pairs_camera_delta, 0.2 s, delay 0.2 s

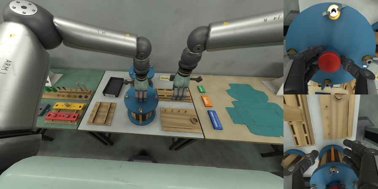R 200 -9 561, 1 63 78, -5 78 -63, 59, tips 0 -39 145, 23 38 146, 0 38 147, -23 38 146. L -2 6 598, 0 63 78, 6 -78 63, 45, tips 0 29 144, 23 -23 146, 0 -34 147, -23 -23 146. Base. Camera 680, 0 -63 -78

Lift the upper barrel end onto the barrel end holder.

R: position x=+19 y=-16 z=+17 grip=-11 thumb thumb_x=+0 thumb_y=+6 thumb_z=+0 index index_x=+0 index_y=-6 index_z=+0 middle middle_x=+0 middle_y=-6 middle_z=+0 ring ring_x=+0 ring_y=-6 ring_z=+0 | L: position x=-1 y=-20 z=-24 grip=-15 thumb thumb_x=+0 thumb_y=-31 thumb_z=-12 index index_x=+0 index_y=+14 index_z=-5 middle middle_x=+0 middle_y=+26 middle_z=-7 ring ring_x=+0 ring_y=+15 ring_z=-5 | base forward=+0 left=+0 turn_left=+0.0
